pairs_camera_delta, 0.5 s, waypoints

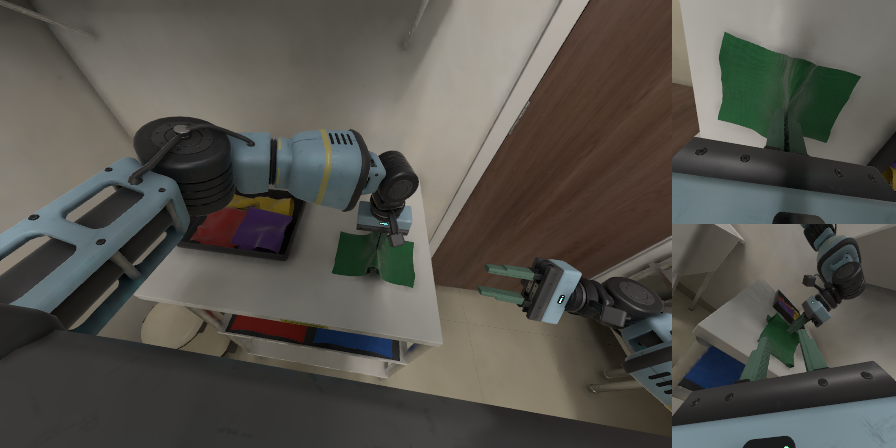R 302 111 441, -97 -14 20, 7 -94 -33, 39. L 103 49 561, 0 64 77, -99 -12 10, 3. Base. Head 8 50. Camera 518, 0 -65 -76

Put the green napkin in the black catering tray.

R: position x=+0 y=+0 z=+0 | L: position x=-20 y=-68 z=-68 rotation rx=-0.1 ry=-0.1 rz=+0.0 grip=-3 | base forward=+0 left=+0 turn_left=+0.0
